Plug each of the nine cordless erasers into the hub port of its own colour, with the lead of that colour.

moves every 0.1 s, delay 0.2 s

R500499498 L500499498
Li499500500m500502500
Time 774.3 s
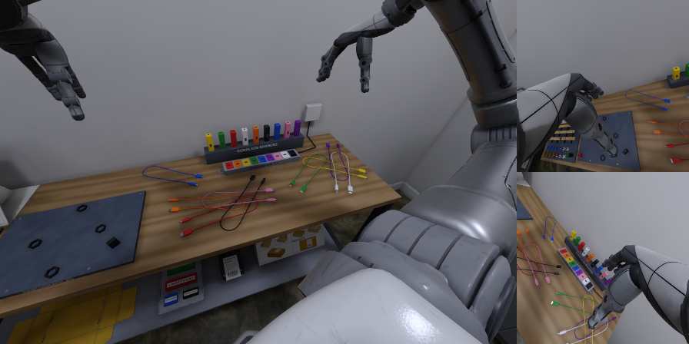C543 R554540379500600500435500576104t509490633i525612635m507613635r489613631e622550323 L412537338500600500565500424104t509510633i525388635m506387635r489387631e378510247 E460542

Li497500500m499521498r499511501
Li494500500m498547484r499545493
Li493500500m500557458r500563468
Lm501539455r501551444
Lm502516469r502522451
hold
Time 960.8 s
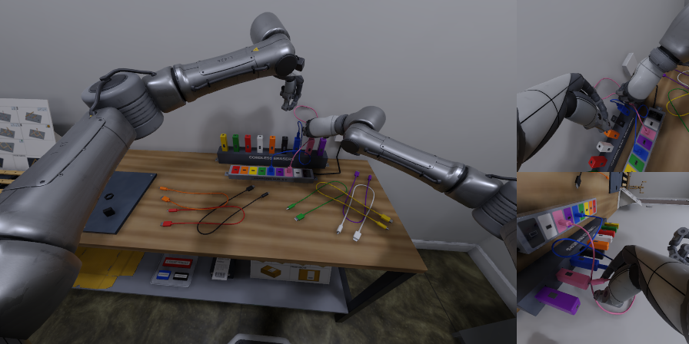C543 R553598413506556583400503505009t516533635i516568636m506547583r489543571e624574299 L525568400500600500438500421000t519455622i520442624m507453573r489455565e435539335 E504542

R500491497m500499498
R499494498m500499498
Rm500500498
hold
hold
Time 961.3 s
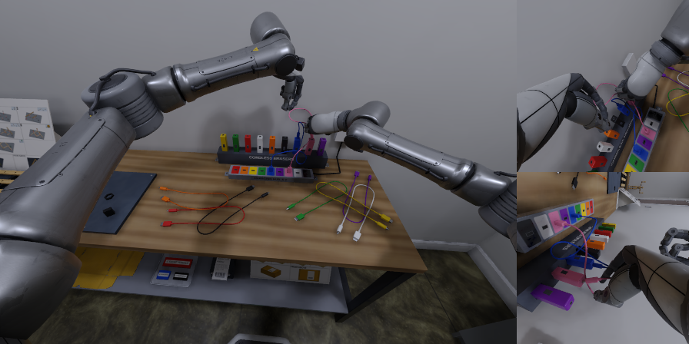C543 R554595412506556583400503505008t516533635i516568636m507547582r489543571e625572298 L525568400500600500438500421000t519455622i520442624m507453573r489455565e435539336 E504542

hold
hold
hold
hold
hold
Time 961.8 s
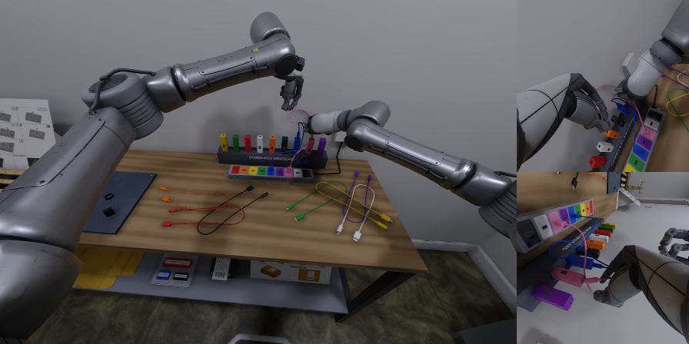C543 R554595412506556583400503505008t516533635i516568636m507547581r489543571e625572298 L525568400500600500438500421000t519455622i520442624m507453573r489455565e435539336 E504542

hold
hold
hold
R495500495 Lt500498500
R491500492
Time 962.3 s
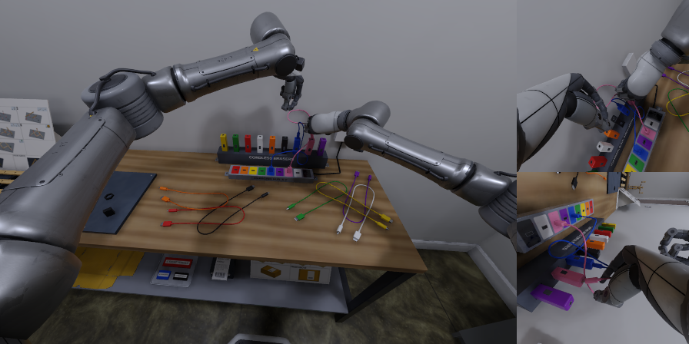C543 R554595412506556583400503505008t516533635i516568636m507547581r489543571e625572298 L525568400500600500438500421000t519455622i520442624m507453573r489455565e435539336 E504542

R490500493 Lt500498499
R493500495
hold
hold
R499498499
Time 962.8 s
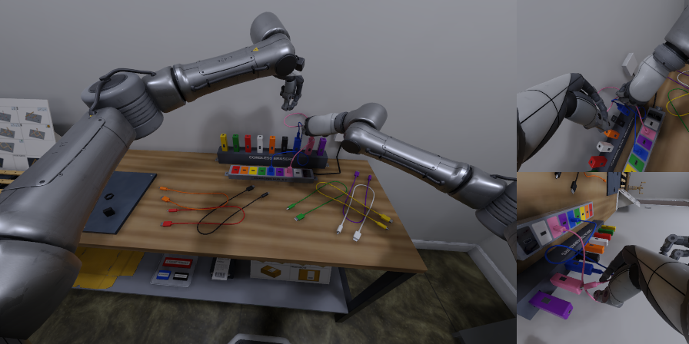C543 R551596410506556583400503505008t516533635i516568636m507547581r489543571e624574298 L525568400500600500438500421000t519455621i520442624m507453573r489455565e435539336 E504542

hold
hold
hold
R499499499
hold
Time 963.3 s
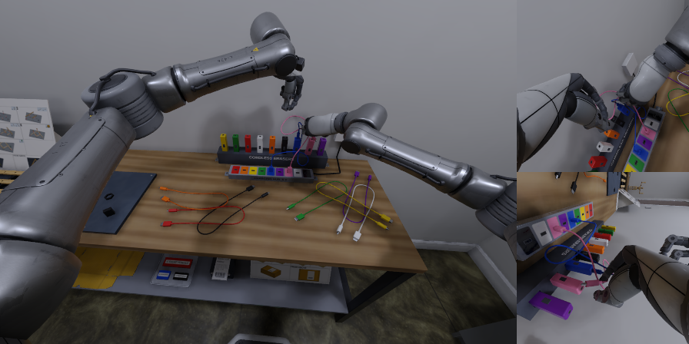C543 R551595410506556583400503505008t516533635i516568636m507547581r489543571e624574298 L525568400500600500438500421000t519455621i520442624m507453573r489455565e435539336 E504542

hold
hold
hold
hold
Rt501504500i501497500
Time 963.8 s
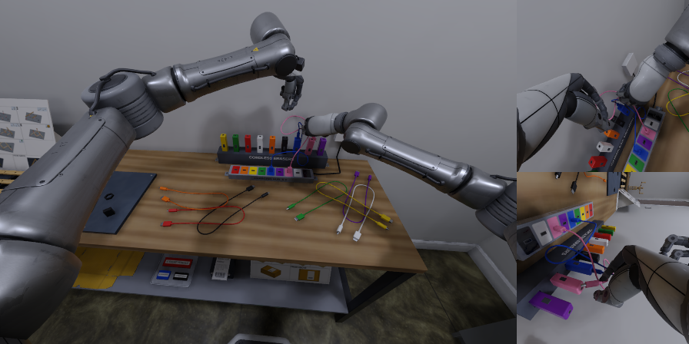C543 R551596410506556583400503505008t516533635i516568636m507547581r489543571e624574298 L525568400500600500438500421000t519455621i520442624m507453573r489455565e435539336 E504542

Rt501506500i501495500
Rt501506500i500495500
Rt501505500i500495500
Rt501505500i501495500
Rt501505500i501494500
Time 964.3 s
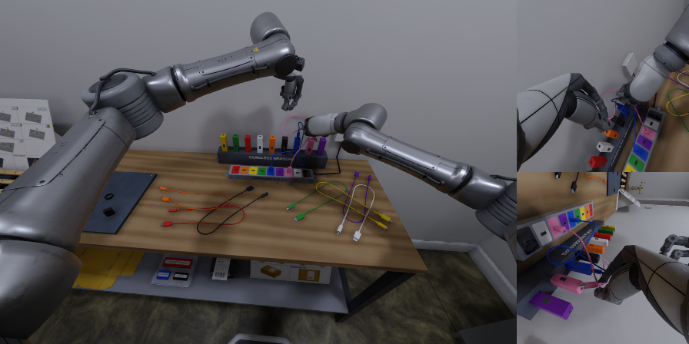C543 R551596410506556583400503505000t517539635i517562636m507547581r489543571e624574298 L525568400500600500438500421000t519455621i520442624m507453573r489455565e435539336 E504542

Rt501505500i501494500
Rt501505500i501494499
Rt501507500i501493498
Rt501506498
Rt502513495i502487495m500500497r500501498
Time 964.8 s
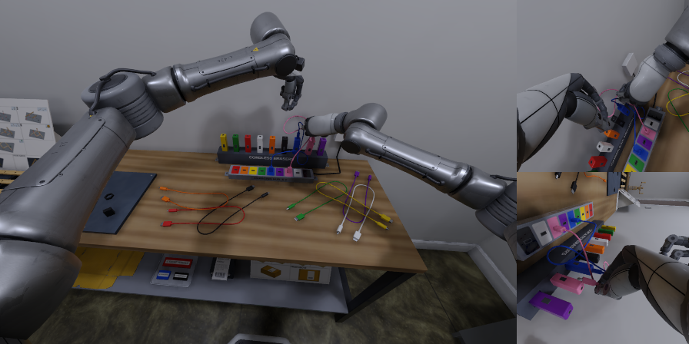C543 R551596410506556583400503505000t517544636i518556636m507547581r489543571e624574298 L525568400500600500438500421000t519455621i520442624m507453573r489455565e435539336 E504542

Rt502519492i503481492r500500497
Rt502522492i503480492m500500496r500500497
Rt502521492m500500497r500500497
Rt502520492m500500497r500500497
Rt503521492m500500497r500500497
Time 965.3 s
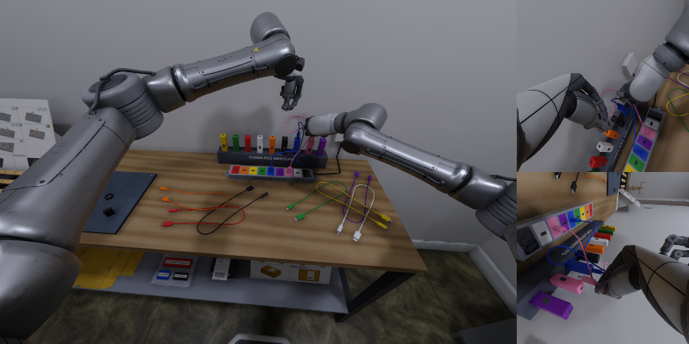C543 R551596410506556583400503505000t517544635i519555636m507547576r489544567e624574298 L525568400500600500438500421000t519455621i520442624m507453573r489455565e435539336 E504542

Rt503521492m500500497r500501497
Rt503521492m500500497r500501497
Rt503521492m500500497r500501497
Rt503521492m500500497
Rt503521492m500500497r500501498
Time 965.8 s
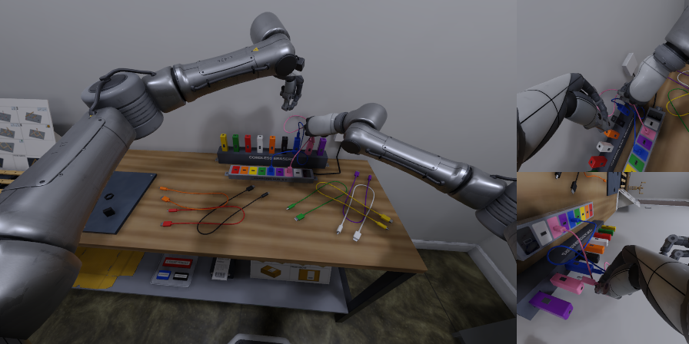C543 R551596410506556583400503505000t517544635i519555636m507547571r489545562e624574298 L525568400500600500438500421000t519455621i520442624m507453573r489455565e435539336 E504542

Rt503521492m500501498
Rt503521492r500502499
R502497497501500500500t503521492m500501499 L496501496499500498500t500499500i500501499
R509492493501500501500t503521492 L490506491496499495500t499506501i499495500m500500502r500501502
R518486488502499502500t503521492 L483510486493497491500t498514501i499488500m500500505r500501505
R525481482502499503500t503521492 L480513482490496487500t497516500i498486500m500500506r500501505
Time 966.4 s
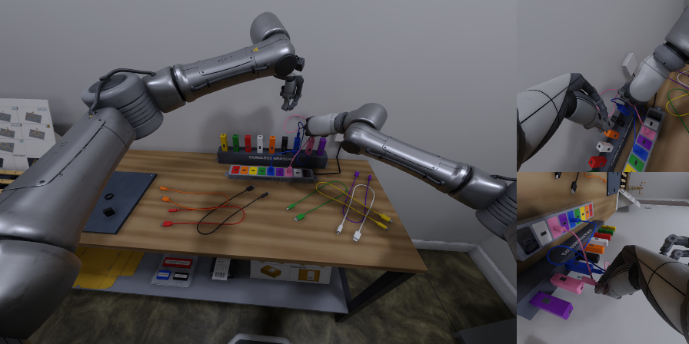C543 R551595409506555583400503505000t517544635i519555636m507548568r489547560e626574297 L525569399501600499438500421000t519455621i520442624m507453574r489455565e432541335 E504542

R528479476503499504500t503521492 L479515481489496485500t498511500
R526479471503498506500t503521492 L480515482489496484500t499504500
R521482466504497507500t503521492 L483514483489496484500i499500500r500500501e467525491
R514485461505497508500t503521492 L485513485488496484500
R503489459505497508500t503521492 L486512486489496483500
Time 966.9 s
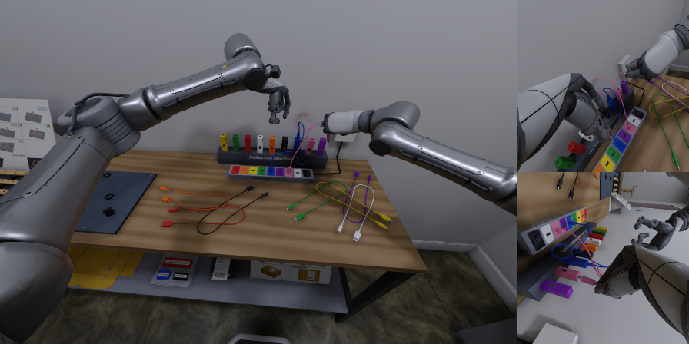C543 R564586398500551586400495503000t517544635i519555635m507549568r489547560e639567281 L517576391525595484444501417015t516471622i518427624m507453580r489456571e414553332 E504542

R490494459505497509500t503521492 L487511487489496483500
R478499463505497508500t503521492 L488512488489496483500t500499500
R469503469505497508500t503521492 L490512488490496483500
R463505475505498507500t503521492 L492512489490496483500
R459506481504498506500t503521492 L493511489491496483500
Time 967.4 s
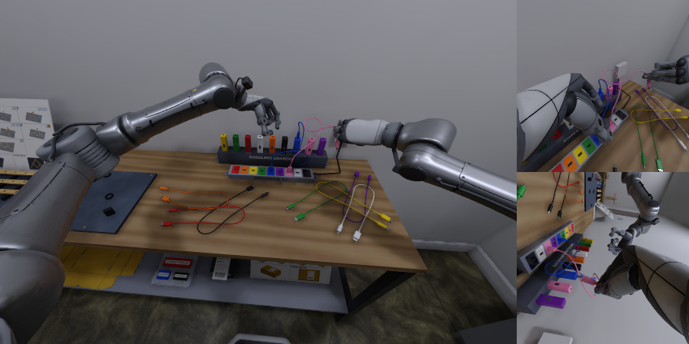C543 R561582380489543590402481497000t517544635i519555635m507549568r489547560e645577268 L512582384553579470451500413014t516471622i518427624m507453580r489456571e400567326 E504542

R457506486503498505500t503521492 L494510489491495482500
R456506491503498504500t503521492 L495510489491495482500
R458506494503499504500t503521492 L497510489491496482500
R464505496502499503500t503521492 L499511489492496482500
R472504498502499502500t503521492 L503511489493496484500
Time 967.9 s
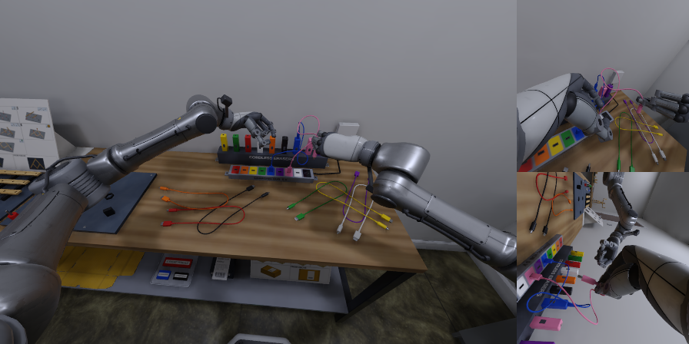C543 R541585372482536592404472493000t517544635i519555635m507549568r489547560e631602272 L510586378576554465458500409014t516470622i518427624m507453580r489456571e393584317 E504542

R479502499t503521492 L508510488495497489500
R485501499501500501500t503521492 L511508489497499494500
R490501499500500501500t503521492 L507505493
R493501499t503521492 L503501497500500499500
Rt503521492
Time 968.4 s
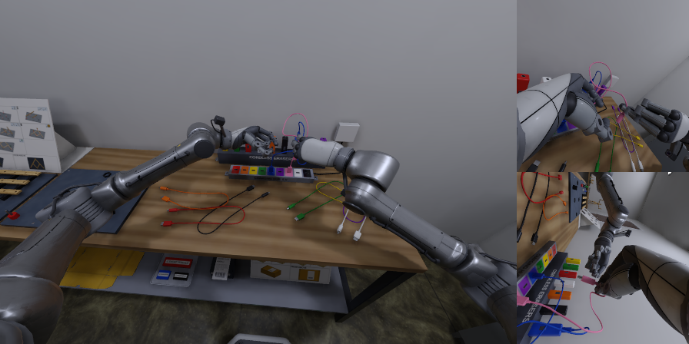C543 R529587372481534592405470492000t517544635i519555635m507549568r489547560e622611276 L513591374587534464462500407014t516470622i518427624m507453580r489456571e394595312 E504542

Rt503521492
Rt503521492
Rt503521492
Rt503521492
Rt503521492
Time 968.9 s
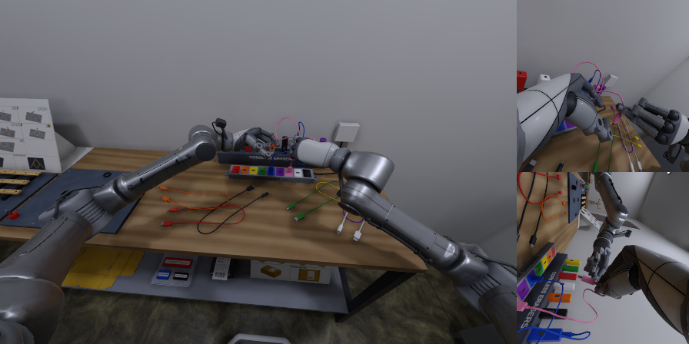C543 R527587372481534592405469491000t517544635i519555635m507549568r489547560e621611277 L514591373587534464462500407014t516470622i518427624m507453580r489456571e394595312 E504542

R501499499t503521492
Rt503521492 L501499499
Rt503521492
Rt503521492
Rt503521492
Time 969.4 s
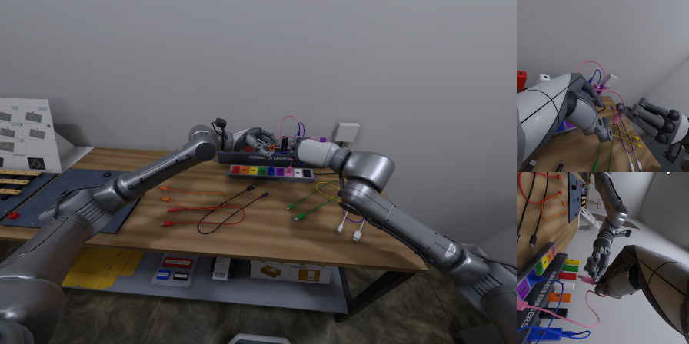C543 R528587372481534592405469491000t517544635i519555635m507549568r489547560e622611277 L514591373587534464462500407014t516470622i518427624m507453580r489456571e394595312 E504542

Rt503521492
Rt503521492
Rt503521492 L503502498497500499500
Rt503521492 L508506497492500497500
Rt503521492 L512509495487500495500
Rt503521492 L514510495484499494500
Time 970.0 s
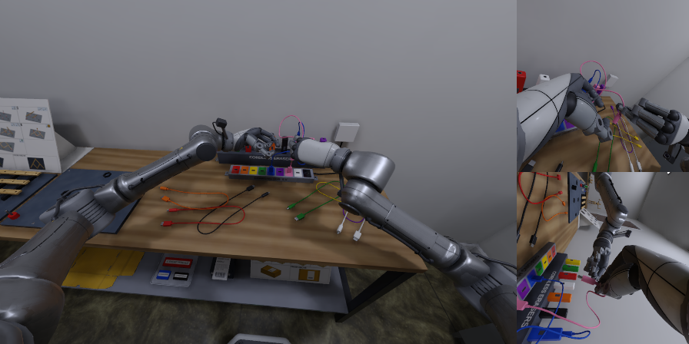C543 R528587372481534592405469491000t517544635i519555635m507549568r489547560e622611277 L515591373587532463462498407014t516470622i518427624m507453580r489456571e395597312 E504542

Rt503521492 L515509494483499493500
Rt503521492 L515508493483499493500
Rt503521492 L515507493487500495500
Rt503521492 L515505492493500497500
Rt503521492 L513502493498500499500
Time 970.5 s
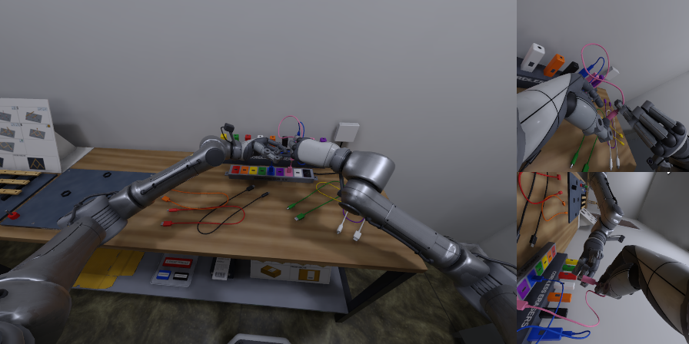C543 R528587372481534592405469491000t517544635i519555635m507549568r489547560e621611277 L523596370590509458461475411014t516470622i518427624m507453580r489456571e401603311 E504542

Rt503521492 L509501494
Rt503521492 L505499496e503498503
Rt503521492
Rt503521492 L500499499500500500500
Rt503521492
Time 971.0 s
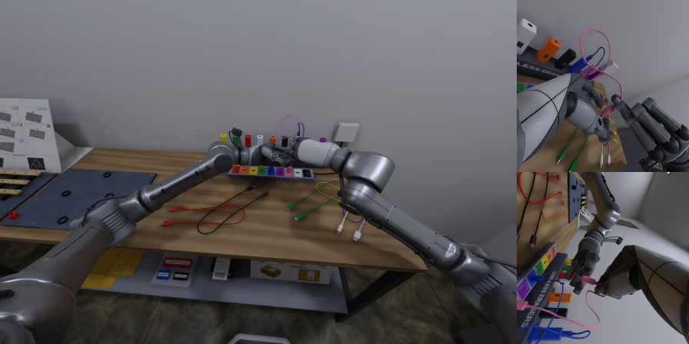C543 R528587372481534592405469491000t517544635i519555635m507549568r489547560e621611277 L527597368590508458461473412014t516470622i518427624m507453580r489456571e403604312 E504542

Rt503521492 Lt500499500
Rt503521492 Lt501496500i501504500
Rt503521492 L500499498t501495500
Rt503521492 Lt501495500i501505500
Rt503521492 Lt501495500i500504500
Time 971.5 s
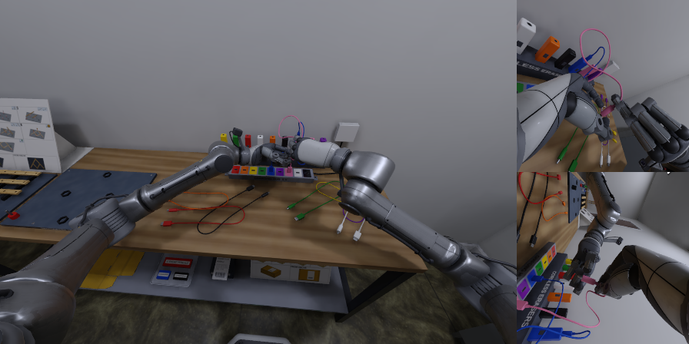C543 R528587372481534592405469491000t517544635i519555635m507549568r489547560e621611277 L527597368590508458461473412009t517467622i518430624m507453580r489456571e403604312 E504542

Rt503521492 Lt501495500i500504500
Rt503521492 Lt501495500i500505500
Rt503521492 Lt501495500i500505500
Rt503521492 Lt500499500i500502500
Rt503521492 Lt500495498i501505497r500500499
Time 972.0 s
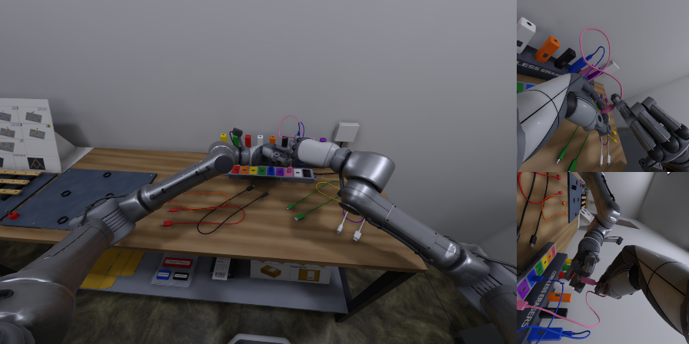C543 R528587372481534592405469491000t517544635i519555635m507549568r489547560e621611277 L527597368590508458461473412000t518460623i518436625m507453580r489456571e403604312 E504542

Rt503521492 Lt501490496i502511494m500500497r500500497
Rt503521492 Lt501485493i503515491
Rt503521492 Lt501485494i503514493m500500496r500500497
Rt503521492 Lt501485494i503514493m500500497r500500497
Rt502515494i502487494m500500502r500499502 Lt501485494m500500497r500500497
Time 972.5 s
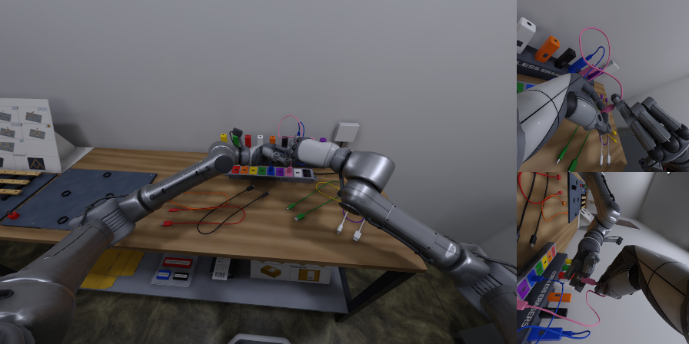C543 R528587372481534592405469491000t517544635i519555635m507549568r489547560e621611277 L527597368590508458461473412000t518459622i520437623m507453576r489456568e403604312 E504542

Rt499500498i499502499m500499506r500497506 Lt501486495m500500497r500500497
Rt498488499i497514500m500497509r500499507 Lt501486495m500500497r500499497
Rt498485499i498516500m500499509r500497508 Lt501486494m500500497r500499497
Rt498488500i498513500m500500506r500499506 Lt501486494m500500497r500499497
Lt501486494m500499497
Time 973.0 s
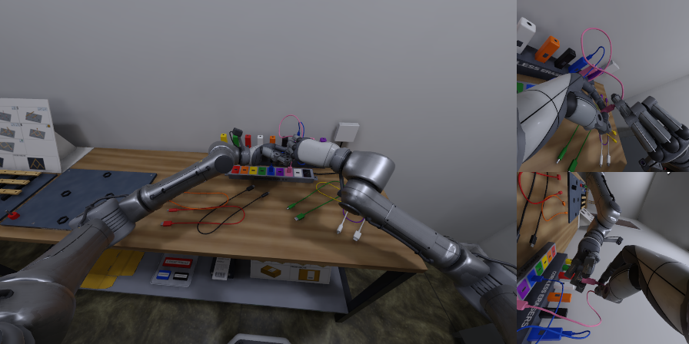C543 R528587372481534592405469491004t516535634i517566635m507546577r489544568e621611277 L527597368590508458461473412000t518458622i520437623m507453571r489455563e403604312 E504542

Lt501486494r500499498
Rm500500501 Lt501486494m500499498
hold
hold
R500499499498500499500
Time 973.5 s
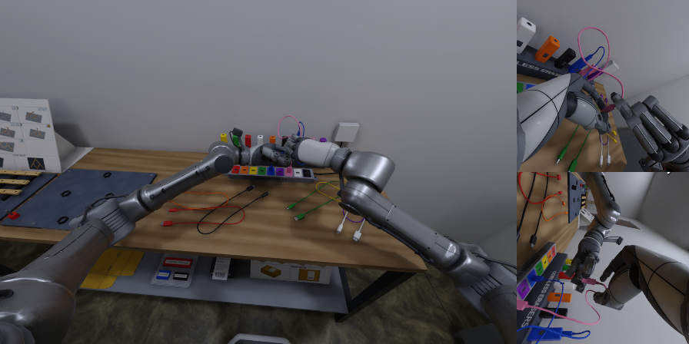C543 R528587372481534592405469491013t515530634i517572635m507547580r489544572e621611277 L527597368590508458461473412000t518458622i520437623m507452567r489454560e403604312 E504542

R500499498496500498500e501494505
R499499498493500497500
R499500497491500497500
R499500497487500495500
R499499497483500494500
R499498498481500493500
